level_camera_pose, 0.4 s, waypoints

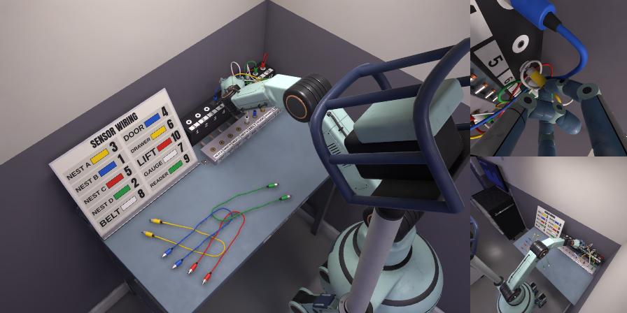R -8 1106 1177, -5 49 87, -8 -87 48, 12, tips 0 28 100, 5 0 142, -8 -1 143. Base. Camera 1240, 0 80 60, 100 0 0
R498777544495549587492413548012t500500500i500500500m500500500 B500500500

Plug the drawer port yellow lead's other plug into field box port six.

R498779544495549587492413548011i487496491m511501495
